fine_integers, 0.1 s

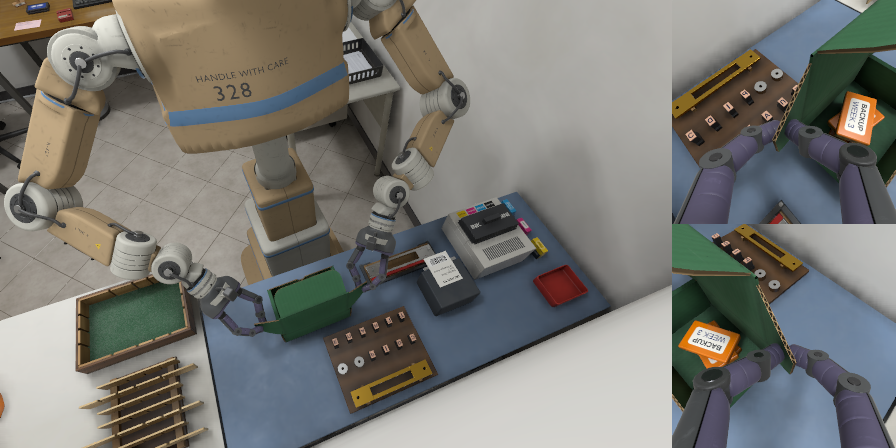R 446 -191 155, 58 45 -67, 62 -79 1, 0, tips 0 -7 145, 0 8 146. L 461 64 156, 52 -53 -67, -72 -70 -1, 0, tips 0 8 145, 0 -7 146. Base. Camera 712 -122 941, -47 22 -85, 42 91 0
44613,-19061,15486,-25134,-8706,-11115,0,0,-707,14497,0,819,14571,46116,6372,15581,24091,-10201,10774,0,0,789,14472,0,-708,14587,0,0,0

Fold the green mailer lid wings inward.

43486,-18066,15498,-25650,-6692,-12409,0,0,846,13705,0,-1462,13282,44837,5527,15593,24783,-8194,11962,0,0,-726,13714,0,1551,13287,4,1,-1
